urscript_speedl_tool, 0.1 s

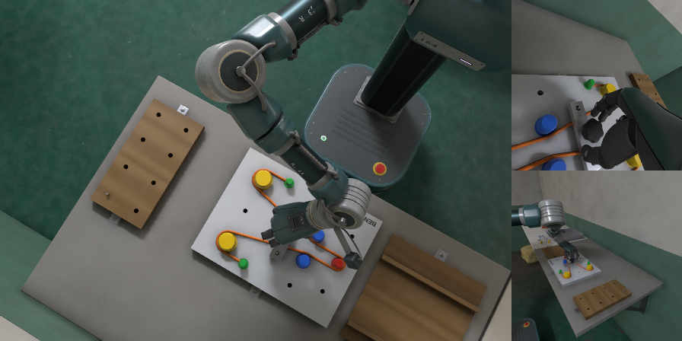R 70 1112 67, 1 100 1, -96 1 -27, 45, tips 15 16 125, 24 77 126, 6 77 125, -10 40 66, -21 39 60. Base. Camera 1184, 0 98 18, 100 0 0

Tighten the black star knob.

speedl(in_tool([-0.004, 0.000, 0.002, -0.02, 0.02, -1.99]), a=5)
rq_move(135)
set_thumb([0.000, 0.000, 0.000])
set_index([0.000, 0.000, 0.000])
set_middle([0.000, 0.000, 0.000])
set_ring([0.000, 0.000, 0.000])
set_little([0.000, 0.000, 0.000])
set_base([0.000, 0.000, 0.00])
